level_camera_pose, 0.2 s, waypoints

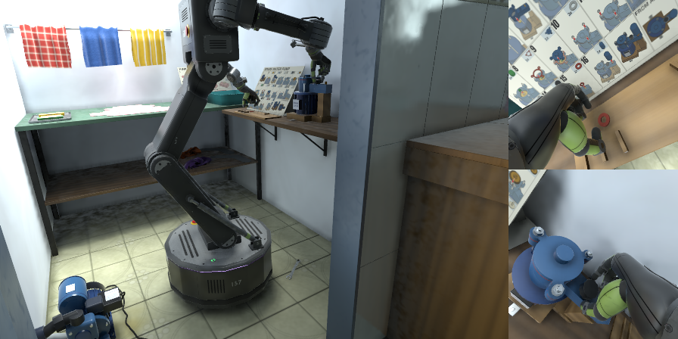R 311 69 1554, 1 100 -1, 74 0 67, 28, tips 15 17 124, 15 75 125, 7 43 72, -10 40 64, -21 40 56. L -27 234 1906, -1 100 1, -86 0 -51, 23, tips 16 -21 106, 17 -73 107, 6 -44 74, -10 -41 66, -21 -39 60. Base. Camera 1027, -1 32 95, 100 3 0
R578517639501600499574500567028t500500500i500500500m500500500r500500500l500500500 L493559727499600501414500449023t500500500i500500500m500500500r500500500l500500500 B500500500

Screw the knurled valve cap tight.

R578517639500600500541500591019t500506500i500495500m499500502r500500502l500499503
